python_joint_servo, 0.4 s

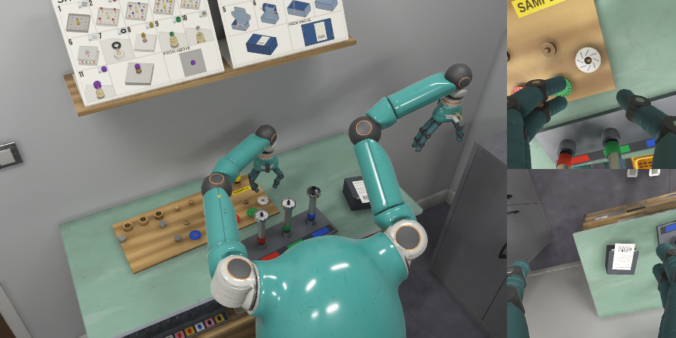R joints 134 23 78 88 61 115 -4, 341 -490 405, 0 0 -100, 0 100 0, 126, tips 0 -75 146, 12 74 147, -12 74 147. L joints 108 24 -76 52 -86 90 -45, 586 -3 114, -1 0 -100, -11 -99 0, 51, tips 0 35 146, 12 -34 146, -12 -33 147. Torso joints 450. Base. Camera -671 374 1376, 72 -19 -67, -26 -96 -1
right.servo_j([2.330, 0.398, 1.369, 1.542, 1.063, 2.002, -0.078])
right.gripper.move(0.126)
right.move_thumb(0.000, -0.075, 0.146)
right.move_index(0.012, 0.074, 0.147)
right.move_middle(-0.012, 0.074, 0.147)
left.servo_j([1.883, 0.410, -1.331, 0.912, -1.499, 1.572, -0.788])
left.gripper.move(0.051)
left.move_thumb(0.000, 0.035, 0.146)
left.move_index(0.012, -0.034, 0.146)
left.move_middle(-0.012, -0.033, 0.147)
torso.move(0.450)
base.move(0.000, 0.000, 0.000)

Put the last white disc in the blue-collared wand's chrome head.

left.servo_j([1.819, 0.338, -1.360, 0.774, -1.539, 1.493, -0.988])
left.gripper.move(0.052)
left.move_middle(-0.012, -0.034, 0.147)
